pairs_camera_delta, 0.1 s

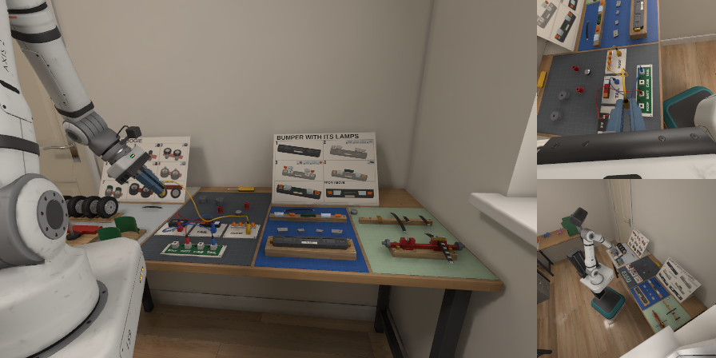R -305 26 684, 62 68 39, 0 50 -87, 9. Base. Camera 425, -4 -95 -32

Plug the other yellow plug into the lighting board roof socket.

position x=-3 y=+47 z=-22 rotation rx=-4.4 ry=-3.0 rz=-10.7 grip=-9 | base forward=+0 left=+0 turn_left=+0.0
